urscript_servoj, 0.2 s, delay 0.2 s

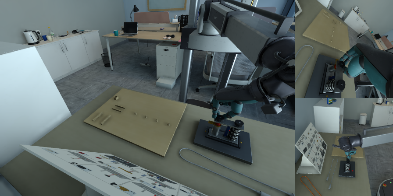R joints -20 85 272 -30 -112 127, 719 139 110, -4 -3 -100, -37 -93 4, 7, tips 2 39 119, 24 63 123, 6 59 122, -8 28 64, -17 31 56. Torso joints 690. Base. Camera 1119 87 443, -70 -40 -59, -46 89 -6
servoj([-0.3425, 1.4856, 0.272, -0.5151, -1.9502, 2.2081])
rq_move(236)
set_thumb([0.002, 0.039, 0.119])
set_index([0.024, 0.063, 0.123])
set_middle([0.006, 0.059, 0.122])
set_ring([-0.008, 0.028, 0.064])
set_little([-0.017, 0.031, 0.056])
set_torso([0.690])
set_base([0.000, 0.000, 0.0000])

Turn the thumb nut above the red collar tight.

servoj([-0.3778, 1.4771, 0.207, -0.6772, -1.6123, 1.7164])
rq_move(214)
set_thumb([0.006, 0.032, 0.119])
set_index([0.023, 0.067, 0.123])
set_middle([0.006, 0.063, 0.121])
set_ring([-0.007, 0.028, 0.065])
set_little([-0.017, 0.031, 0.057])
set_base([0.000, 0.000, -0.0007])
